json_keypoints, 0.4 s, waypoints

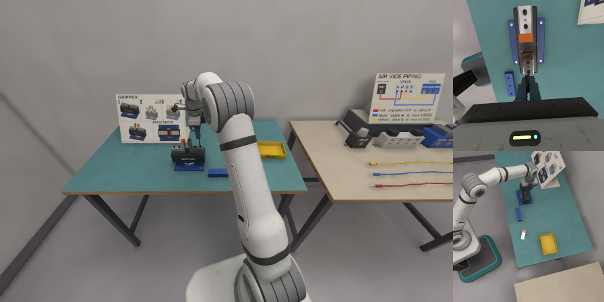R 674 72 191, 0 -1 -100, 97 -25 0, 4. Base. Head -17 41. Camera 5 126 669, 72 -21 -66, -29 -96 0
{"arm": {"points": [674.1, 72.3, 310.8, 661.9, 74.7, 190.8, 685.5, 68.6, 190.7]}, "base": [0.0, 0.0, 0.000], "head": [-0.290, 0.722]}

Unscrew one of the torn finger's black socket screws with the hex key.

{"arm": {"points": [675.3, 71.9, 304.4, 667.1, 78.3, 184.5, 682.2, 64.7, 184.4]}, "base": [-0.2, 0.0, 0.000], "head": [-0.290, 0.721]}
